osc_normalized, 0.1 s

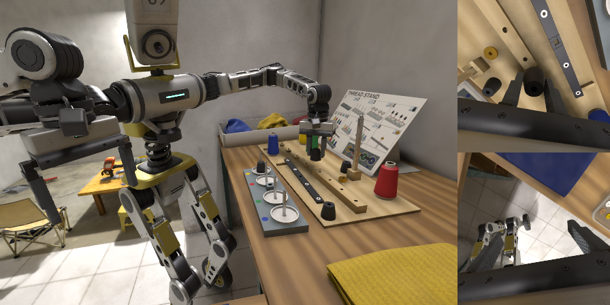R 310 -347 1037, 0 0 -100, 0 -100 0, 110. L 463 311 899, 0 1 -100, -100 0 0, 35. Base. Camera 681 -445 1208, -60 72 -35, 79 61 -9

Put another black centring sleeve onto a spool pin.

[0.000, 0.000, 0.000, 0.000, 0.000, 0.000, -1.00, -0.092, -0.106, 0.032, -0.006, 0.000, -0.010, 0.54, 0.000, 0.000, 0.000]
